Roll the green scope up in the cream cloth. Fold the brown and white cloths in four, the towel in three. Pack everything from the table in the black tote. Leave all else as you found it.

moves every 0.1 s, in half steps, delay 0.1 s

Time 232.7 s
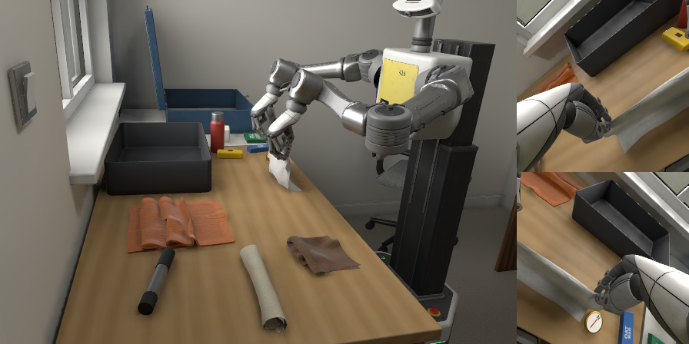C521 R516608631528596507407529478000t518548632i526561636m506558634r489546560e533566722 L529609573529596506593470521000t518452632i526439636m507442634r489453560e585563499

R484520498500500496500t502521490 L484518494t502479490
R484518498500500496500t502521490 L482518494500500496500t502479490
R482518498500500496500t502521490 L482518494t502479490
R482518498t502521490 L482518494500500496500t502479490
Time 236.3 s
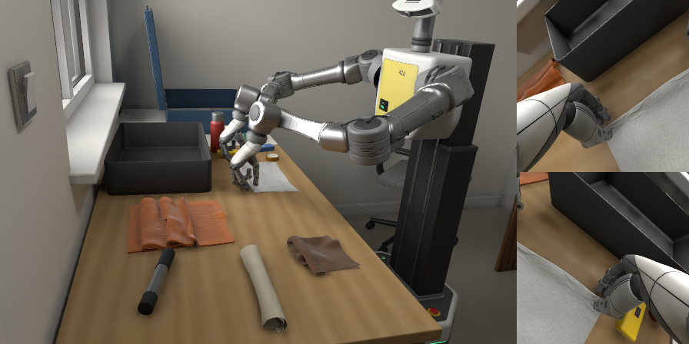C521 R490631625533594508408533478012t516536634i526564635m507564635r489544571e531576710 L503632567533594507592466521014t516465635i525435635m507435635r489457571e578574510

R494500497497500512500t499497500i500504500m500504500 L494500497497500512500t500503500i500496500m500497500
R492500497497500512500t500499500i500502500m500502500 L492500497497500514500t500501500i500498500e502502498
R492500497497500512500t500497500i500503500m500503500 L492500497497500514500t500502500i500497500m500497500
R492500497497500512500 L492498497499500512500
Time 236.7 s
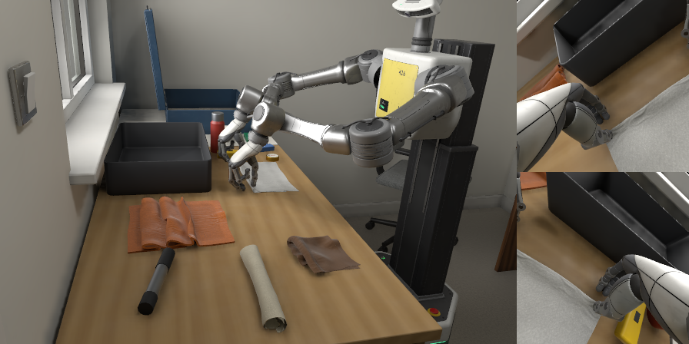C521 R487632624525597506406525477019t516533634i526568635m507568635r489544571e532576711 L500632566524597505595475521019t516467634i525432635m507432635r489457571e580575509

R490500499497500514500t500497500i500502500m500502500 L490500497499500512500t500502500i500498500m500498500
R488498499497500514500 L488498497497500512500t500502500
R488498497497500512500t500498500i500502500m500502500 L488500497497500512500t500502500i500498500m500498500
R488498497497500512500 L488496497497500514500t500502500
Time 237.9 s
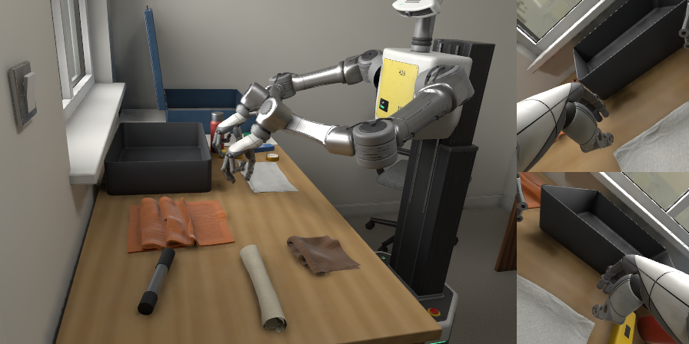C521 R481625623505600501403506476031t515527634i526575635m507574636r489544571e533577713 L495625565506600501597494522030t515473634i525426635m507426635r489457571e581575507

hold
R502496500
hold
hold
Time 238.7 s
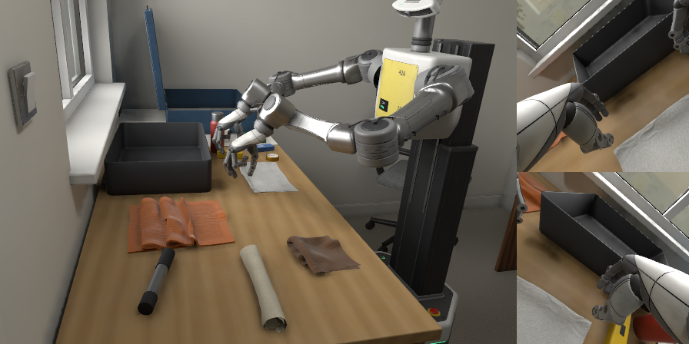C521 R482621623505600501403505476033t515526634i526575635m507576636r489544571e533576714 L497621567504600500599496515034t514474634i525424635m507424635r489457571e582574506

R517464514t500498500i500502500m500501500 L533466531500532504500t499504500i500496500m500496500
R517464516500500498500m500501500 L531470531502534504500t500501500i500499500m500499500
R518464518t500498500i500502500m500502500e499474514 L527478531502534504500t499504500i500496500m500496500
R519464516 L525488529502534502500t500501500i500499500m500499500
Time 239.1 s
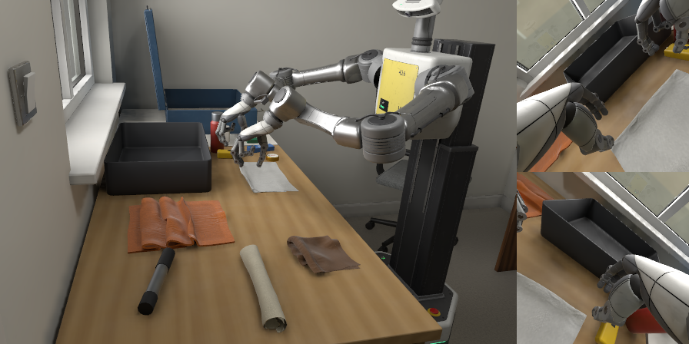C521 R485615626505600501403505476037t514524634i526577635m507577636r489544571e533572717 L503615573500600500600500492040t514477634i525421635m507421635r489457571e584570502

R518466518t500498500i500502500m500502500 L521494526500534500500t499504500i500496500m500496500
R518468520 L518498524500534500500t500501500i500499500m500499500
R520468522t500497500i500503500m500503500 L516500524500534500500t499504500i500496500m500496500
R520468524t500499500i500501500m500501500 L516502524502534500500t500501500i500499500m500499500
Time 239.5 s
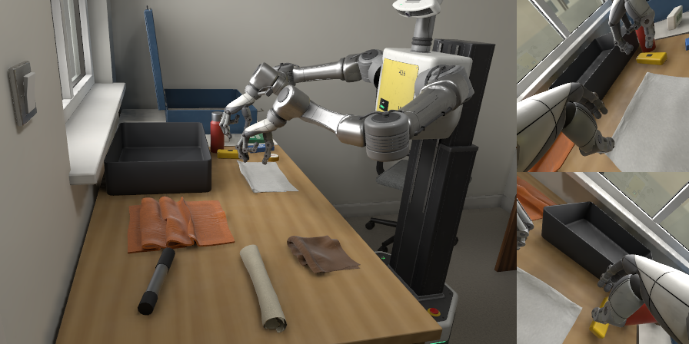C521 R489608630505600501403505476041t514522634i526579635m507579636r489544571e534568722 L507614579499600500595501468047t513480634i525418635m507418635r489457571e586568500

R519470526t500497500i500502500m500503500 L516502524502532500500t499504500i500496500m500496500
R521474526t500499500m500501500 L516504522502532500500t500501500i500499500m500499500
R521476528500500502500t500497500i500503500m500503500 L514506521500534500500t499504500i500496500m500496500
R521478530t500499500i500501500m500501500 L512508521500534500500t500501500i500499500m500499500e494484501
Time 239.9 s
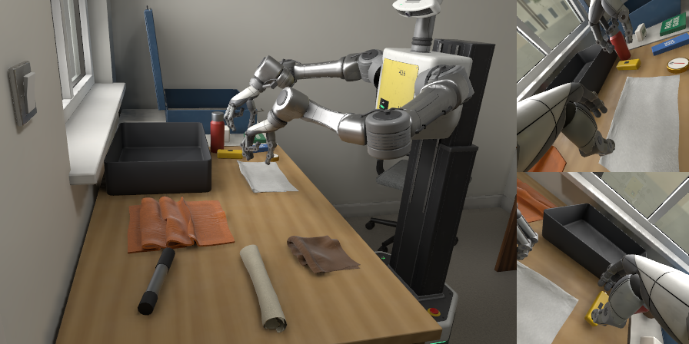C521 R493602635505600501403505477046t514520634i526582635m507582636r489544571e535564727 L509615583499600500585501447053t513483634i525415635m507414635r489457571e586566499

R521480532500500502500t500497500i500502500m500502500 L512508521502534500500t499504500i500496500m500496500
R521480534500500502500t500499500 L512508519502534500500t500501500i500499500m500499500
R519482534500500502500t500497500i500503500m500502500 L510510519502534500500t499504500i500497500m500497500
R519482532500500502500t500499500i500501500 L508510519500534500500t500502500i500499500m500499500
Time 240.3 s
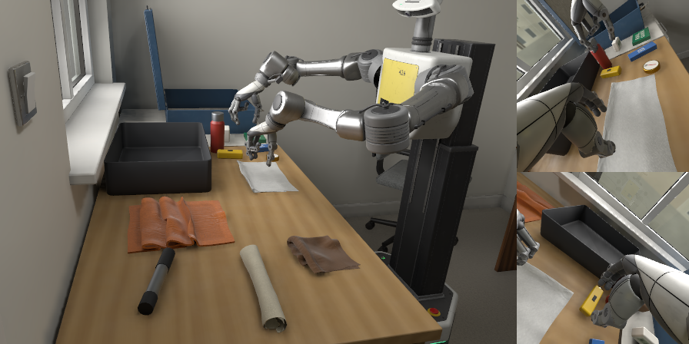C521 R496598642503600500403503477050t513518634i526584635m507584636r489544571e539562734 L511617588499600501569501428059t512486634i526411635m507411635r489457571e585563500

R519482534500500502500t500497500i500502500m500502500 L508512521500534500500t499503500i500497500m500497500
R519482534500500502500t500499500i500501500 L508512521500532500500i500498500m500498500
R517482534500500502500t500497500i500503500m500503500 L508514519502532500500t500503499i500497500m500497500
R517482534t500499500i500501500m500501500 L508516519502534502500
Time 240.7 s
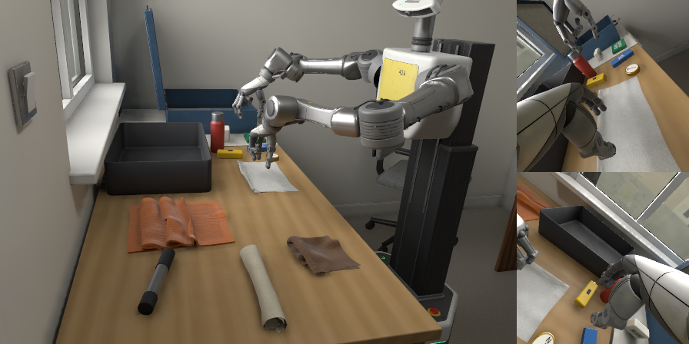C521 R500595649501600500403501476054t513516634i526586635m507586636r489544571e544558741 L513620592499600501550501413065t512490634i526409635m507408635r489457571e582561502

R515480534t500498500i500502500m500502500 L506520519500534502500t500502500i500498500
R515480534 L504524519500532500500
R511480529 L505532515500528500500
R510482525t500499500e516476518 L503542510500520500500
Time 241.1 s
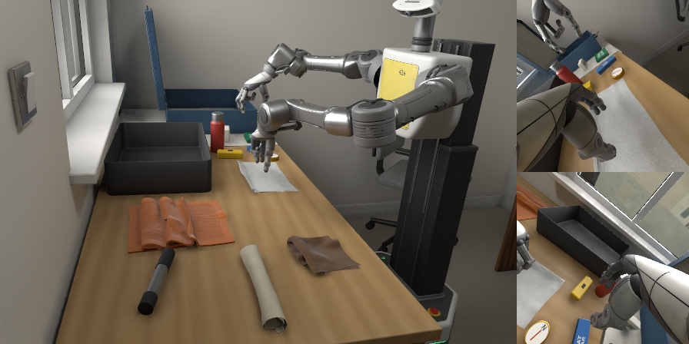C521 R502591656501600500403500477059t513514634i526588635m507589636r489544571e549554748 L513625596499600502528502404069t512492634i526406635m507407635r489457571e578562506

R506488519e513482513 L504540504500510500500
R507492515e509490509 L502532500
R505496507e502498502 L502518498
Re498500500 Le496502504
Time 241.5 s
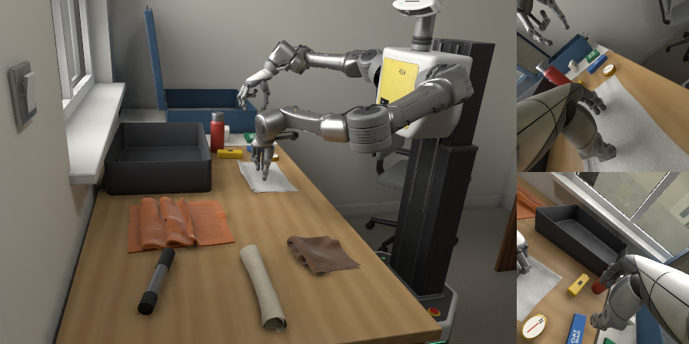C521 R503590660501600500403501477059t512513634i526588635m507589636r489544571e552550752 L514633597499600502521502402069t512492634i526406635m507407635r489457571e577567509

hold
hold
L504500500
L502502500
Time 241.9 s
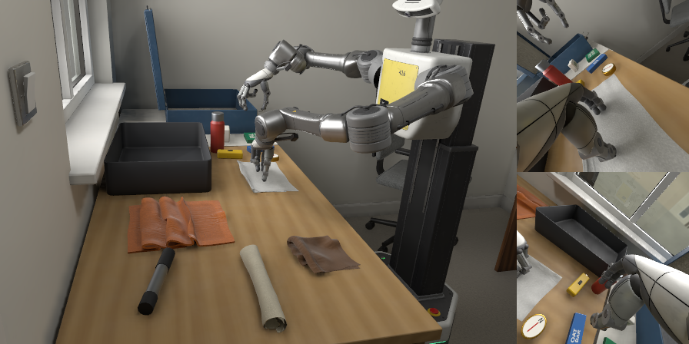C521 R503589660501600500403501477059t512513634i526588635m507589636r489544571e553550753 L513633597499600502521502402069t512492634i526406635m507407635r489457571e577566509

L502504498
L502506498
L504506498
L504506500
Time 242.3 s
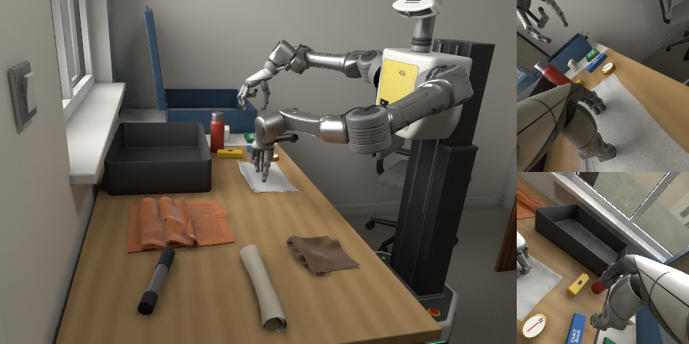C521 R503589660501600500403501477059t512513634i526588635m507589636r489544571e553550753 L513634597499600502521502402069t512492634i526406635m507407635r489457571e577567509

L502508498
L502506498
Lm499499500
Lt500499500
hold
Lm500499500
L504504498
hold
Lt500498500i500502500m500501500
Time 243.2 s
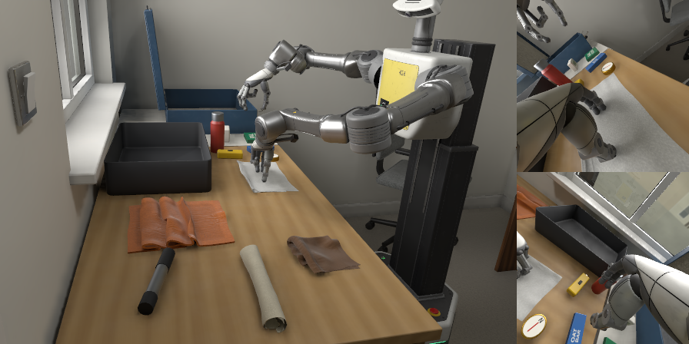C521 R503589660501600500403501477059t512513634i526588635m507589636r489544571e553550752 L513634597499600501521502402070t512492634i526406635m507406635r489457571e577567509

L502504500t500495500i500503500m500502500
Lt501486499i500507500m500506499r500499498
L502506502t502476498i499512500m500511499r500500497
L504506502t502469495i499515499m500515498r500500497
L504504502t501478496i499514498m500512498r500500497
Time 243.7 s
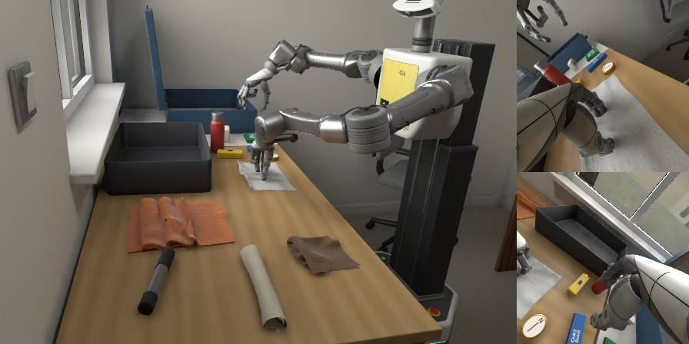C521 R503589660501600500403501477059t512513634i526588635m507589636r489544571e553550752 L513634598499600502521502402045t514476633i525415635m507416634r489456569e576567510

L504504500t499491498i500510499m500508499r500500497
L502504500t498504501i500502500m500501501r500500499
L502502500t497512503i501498501m500497502r500500503
L502504500t497519503i501492501m500491502r500500505
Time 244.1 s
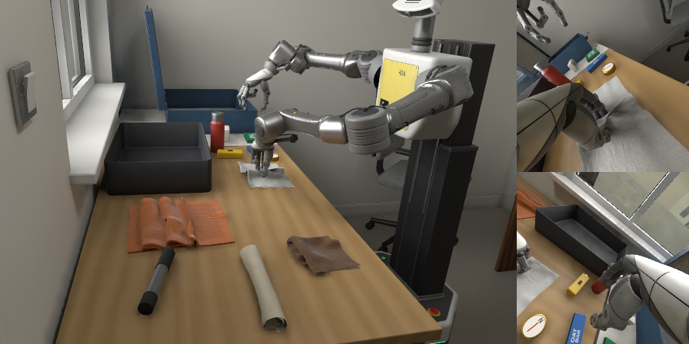C521 R503589660501600500403501477059t512513634i526588635m507589636r489544571e553550752 L513634598499600502521503402027t516467632i525425634m507424634r489457567e576568510

L502504502t498511502i501495501m500497501
Lt498512502i501494501m500496501
L502504500t499508502i500498501m500500501
L502506500
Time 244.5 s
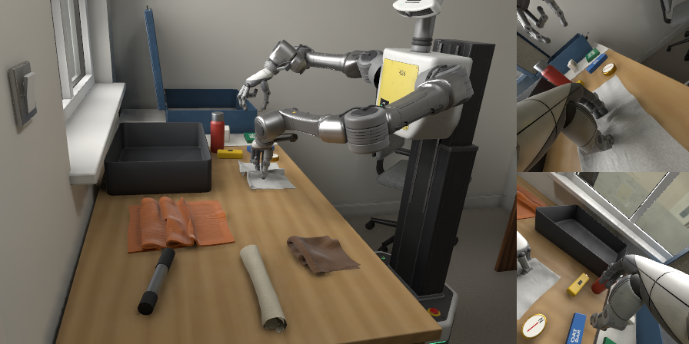C521 R503589661501600500403501477059t512513634i526588635m507589636r489544571e553550752 L513634599499600502521502402042t514477634i526419635m507419635r489456571e576568510

Lt500501500i500501500m500501500
L504506498t500496500i500502500m500502500
L502506500t501486498i499506499m500506498r500500498
L502504502t502476495i499511498m500511497r500500497
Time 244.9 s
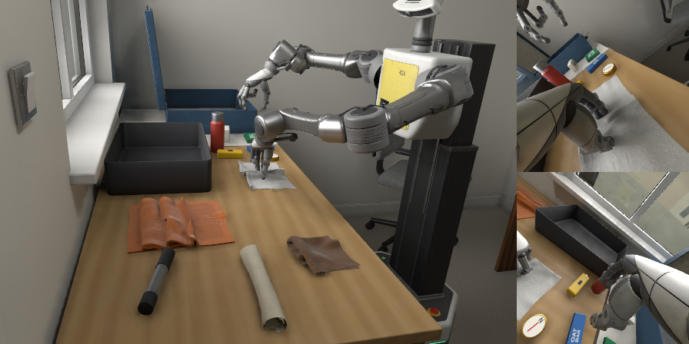C521 R503589660501600500403501477059t512513634i526588635m507589636r489544571e553550752 L513634599499600502521502402041t514478634i526420636m507420635r489456571e576568511

Lt503472492i499514497m500513496r500500497
L504504502t501479493i499513497m500511497r500500497
L504502502t500489496i499509498m499508498r500500497
Lt499496499i500506499m499505500r500500497
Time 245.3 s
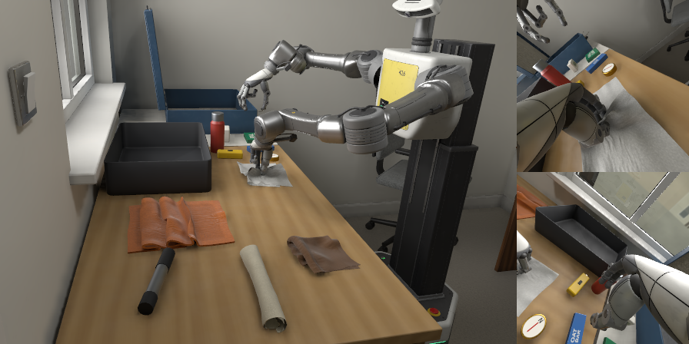C521 R503589660501600500403501477059t512513634i526588635m507589636r489544571e553550752 L513634600499600502521502402004t518453629i524432633m507433632r489456567e575568511

L502502502t499498500i500504500m500503500r500499497
L502504502t499498500i500504500m500503500r500499497
L502504502t499499500r500499497
Lt499499500m500502500
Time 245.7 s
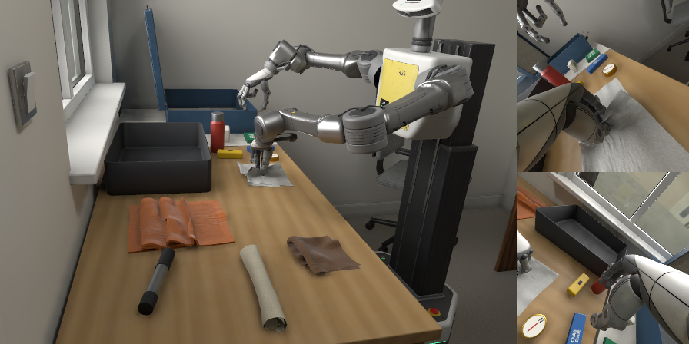C521 R503589660501600500403501477059t512513634i526588635m507589636r489544571e553550752 L513634601499600502521502402003t518455630i525435634m506435633r489455563e575568512

L502506502t499497500i500503500m500503500r500499498
L502504502t500491498i500505499m500505499r500498499
L502504502t500487495i499507498m500507497
L502506502t501483493i499509497m500509496
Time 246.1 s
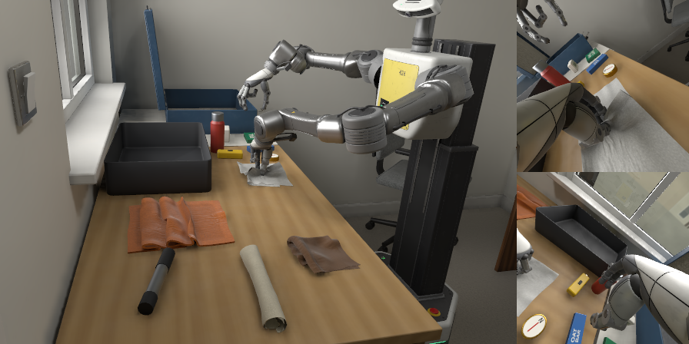C521 R503589660501600500403501477059t512513634i526588635m507589636r489544571e553550752 L512634601499600502522502402002t518455631i525437634m506437633r489454561e575568512

L502504502t501483493
L502504502t501483493i499510497
L502504502t501482493m499509497
L504504502t501482492
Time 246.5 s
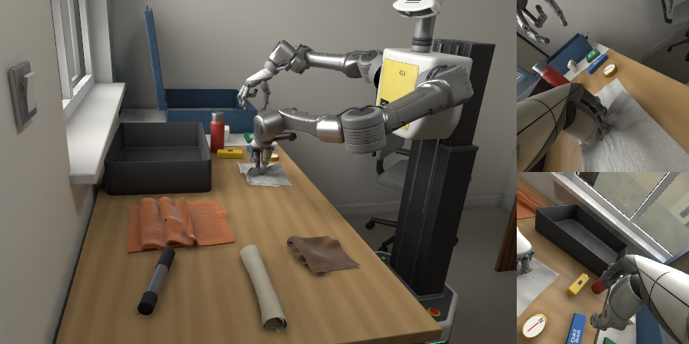C521 R503589660501600500403501477059t512513634i526588635m507589636r489544571e553550752 L512634602499600502521502402001t518455631i525437634m507437633r489453561e574568512

L504504502t501481492i498511496m499510496
L502504502t502480491
L502504502t502480491
Lt502480491i498512496m500510495
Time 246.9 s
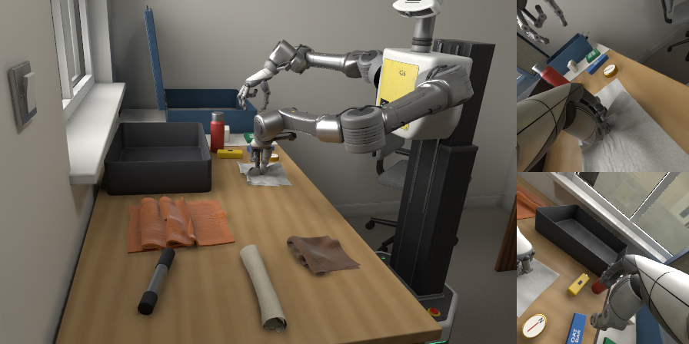C521 R503589660501600500403501477059t512513634i526588635m507589636r489544571e553550752 L512634602499600502521502402001t518455631i525437634m506438634r489453561e574568513

Lt502480491
L502502500t502480492
Lt502480491
L502504500t502479491m498511495
Lt502479491
Lt502479491m499511495
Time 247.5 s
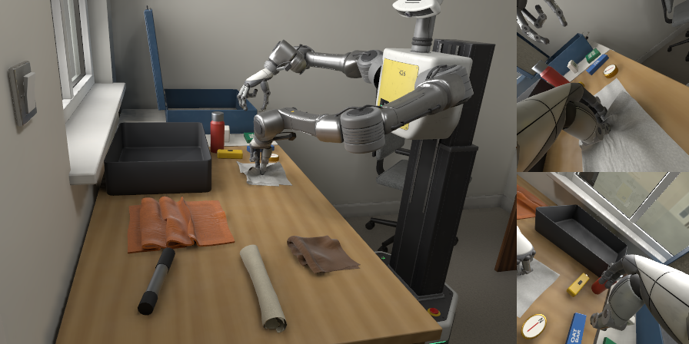C521 R503589660501600500403501477059t512513634i526588635m507589636r489544571e553550752 L512634603499600502521502402001t518455632i525437635m506438634r489453561e574568513

Lt502479491
Lt502479491i498513495
Lt502479491
L504502498t502479491
L504494498498500500500t502479491
L504482496498502498500t502479491
L503466494498502498500t502479490
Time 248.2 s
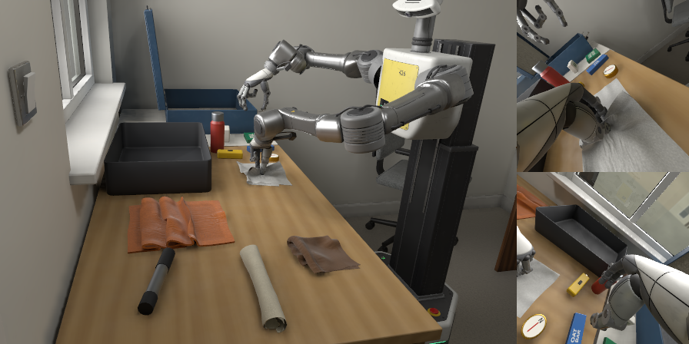C521 R503590660501600500403501477059t512513634i526588635m507589636r489544571e553550752 L512634603499600502521502402001t518454632i525437635m507438634r489453561e574568513

L503454492t502479490
L505450488496500500500t502479490
L505450486496500500500t502479490
L506452482496500500500t502479490
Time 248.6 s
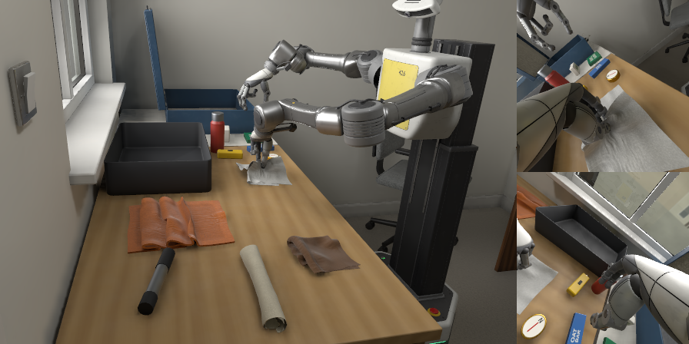C521 R503589660501600500403501477059t512513634i526588635m507589636r489544571e553550753 L513626601500600500521500402001t518454632i525437635m507438634r489453561e574563512

L506454479496500498500t502479490
L506454477494500497500t502479490
L507454475494500499500t502479490
L509454473494500499500t502479490e507464487
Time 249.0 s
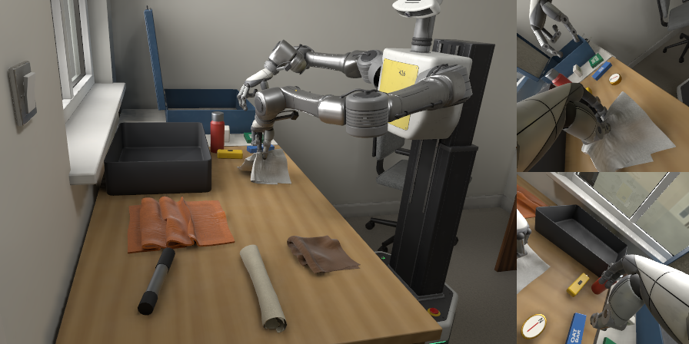C521 R503589660501600500403501477059t512513634i526588635m507589636r489544571e553550753 L513616597501600497521497402001t518454632i525437635m507438634r489453561e575556509

L509456473494500497500t502479490e505462490
L507458473494500497500t502479490
L507458473494500499500t502479490
L507458469492500499500t502479490
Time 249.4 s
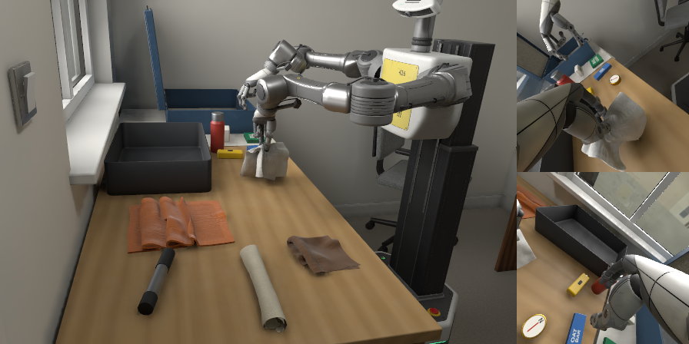C521 R503589660501600500403501477059t512513634i526588635m507589636r489544571e553550753 L515608592502600493521492402001t518454632i525437635m507438634r489453561e576549506

L509460469492500497500t502479490
L509466471492500497500t502479490
L507472475492500497500t502479490m499511495
L506478480t502479490
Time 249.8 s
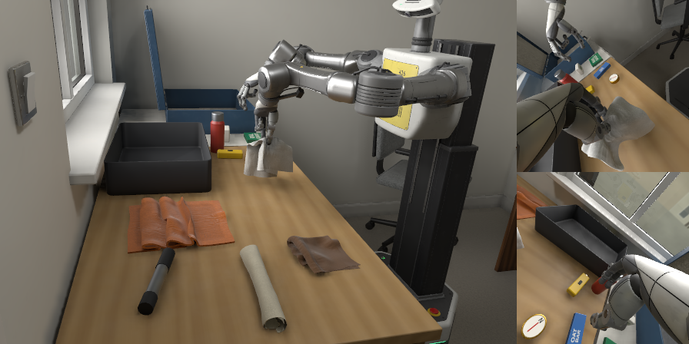C521 R503589660501600500403501477059t512513634i526588635m507589636r489544571e553550753 L516600585503599487521487403001t518454632i525437635m507438634r489453561e578543504

L503484486496500500500t502479490
L503490492t502479490i498514495
Lt502479490
Lt502478490m500511494
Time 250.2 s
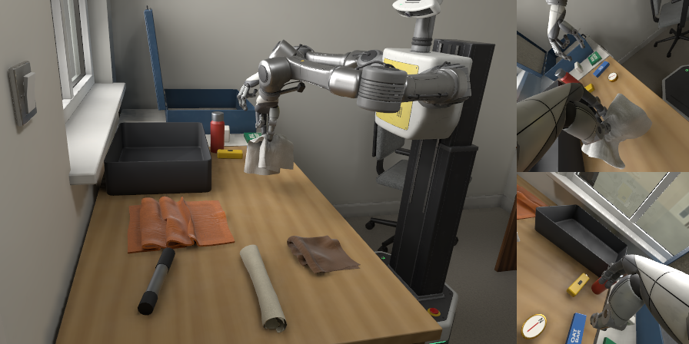C521 R503589660501600500403501477059t512513634i526588635m507589636r489544571e553550753 L516597582503599484521484403001t518455632i525437635m506439634r489453561e579540503

Lt502478490
Lt502478490
Lt502478490m499512495
Lt502478490
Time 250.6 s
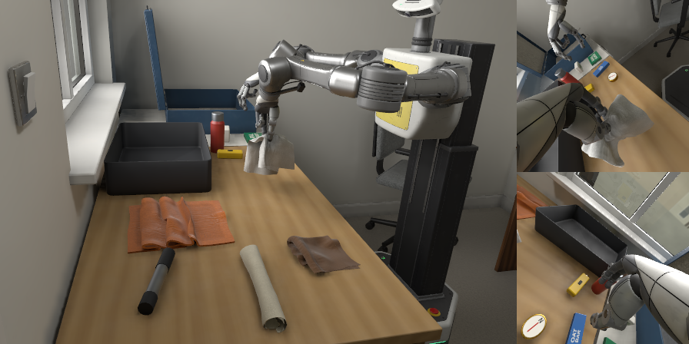C521 R503589660501600500403501477059t512513634i526588635m507589636r489544571e553550752 L516597582503599484521484403001t518455632i526437635m507439634r489453561e579540503

Lt502478490
Lt502477490
Lt502477490i497514495
Lt502477490
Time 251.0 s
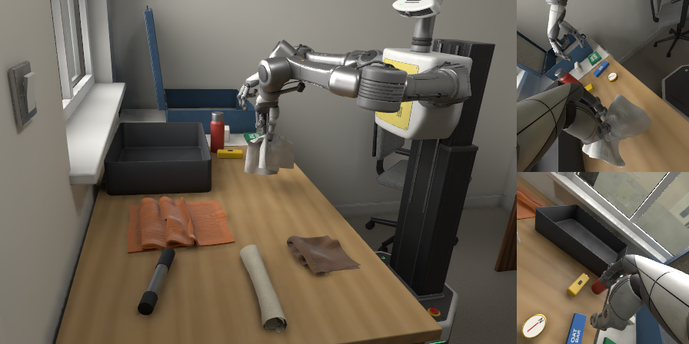C521 R503589660501600500403501477059t512513634i526588635m507589636r489544571e553550753 L516597582503599484521484403000t518455633i526437635m506439635r489453561e579540503

Lt502477490m500512494
L504498496498500500500t502477490
L505498490494500499500t502476489
L505500488488500497500t502476489i498515494
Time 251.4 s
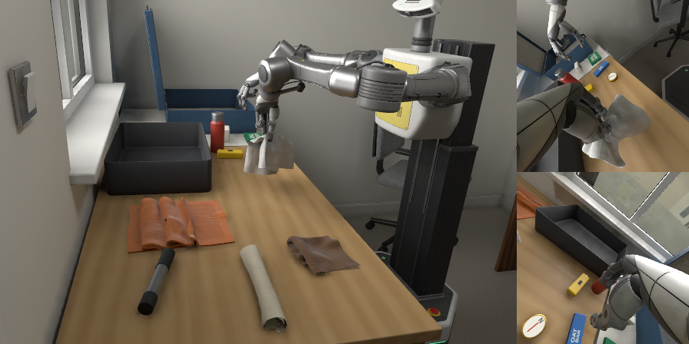C521 R503589660501600500403501477059t512513634i526588635m507589636r489544571e553550753 L517597582504599484521483404000t518455633i525437635m506440635r489453561e579540503

L505502488484500496500t502476489
R502498500500500502500 L505506492484500496500t502476489
L503506494482500496500t502476489
L502508498482500496500t502476489
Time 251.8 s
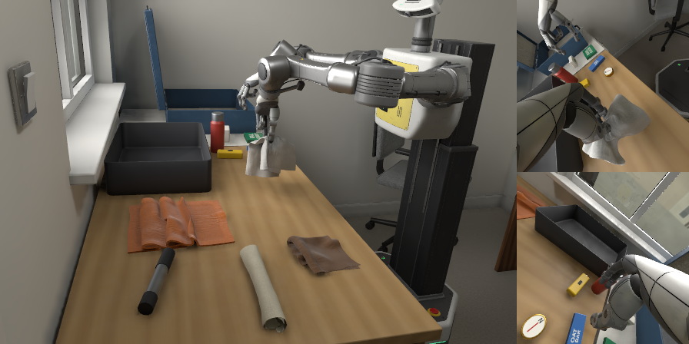C521 R503589660500600500403500477059t512513634i526588635m507589636r489544571e553550753 L517597579506597475520474406000t518455633i526438635m506439635r489453561e578538505

L502510502482500496500t502476489
L501512508482500498500t502476489
L501516514482500498500t502476489
L498520520484502498500t502476489e470498541
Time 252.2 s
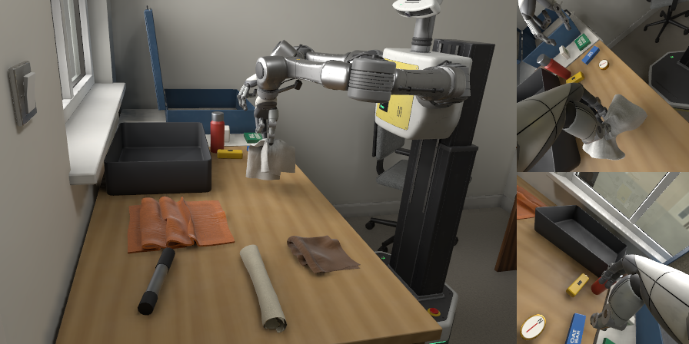C521 R503589661500600500403500477059t512513634i526588635m507589636r489544571e553550753 L517600579509592463519462410000t518455633i526438635m506440635r489453561e574536510

L498522524488502497500t502476489e472502539
L497522526492500499500t502476489e477506534
L497522526494500499500t502476489
L497520528496500500500t502476489
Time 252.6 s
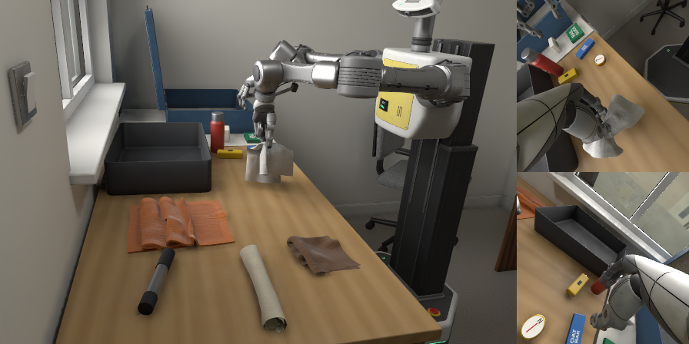C521 R503589661500600500403500477059t512513634i526588635m507589636r489544571e553550753 L516604584510588454518453413000t518455633i526438635m506440635r489453561e568536518

L497518528496500500500t502476489
L497516528t502476489
L497516528498500500500t502476489
L497516526t502476489
